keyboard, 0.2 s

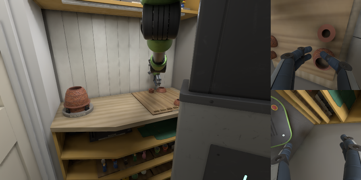R 482 500 569, 10 89 45, 38 -45 81, 126, tips 0 -75 146, 12 74 147, -12 74 147. L 205 329 1147, 10 95 -29, -30 30 91, 21, tips 0 20 145, 12 -19 146, -12 -19 147. Base. Camera 1239, 0 32 95, 100 0 0

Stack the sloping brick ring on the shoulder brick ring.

R> d1 L> d2 B 20 -25 0.0
